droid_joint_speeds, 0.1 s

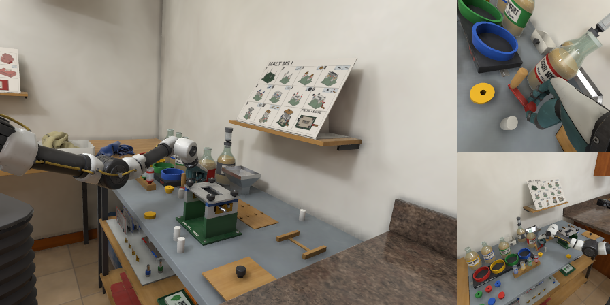R joints 66 6 44 8 -68 -9, 739 -279 38, 0 0 -100, 100 8 0, 15, tips 15 31 124, 24 61 126, 6 61 125, -9 40 59, -21 39 53. Torso joints 279. Base. Camera -278 -898 471, 89 40 -22, 43 -90 8

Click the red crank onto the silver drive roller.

[0.00, -0.01, 0.56, 0.04, -0.70, 0.03, 1.00, 0.000, 0.000, 0.000, 0.000, 0.000, 0.000, 0.000, 0.000, 0.000, -0.009, 0.008, -0.013, -0.003, 0.011, -0.017, 0.000, 0.000, 0.000, 0.00]
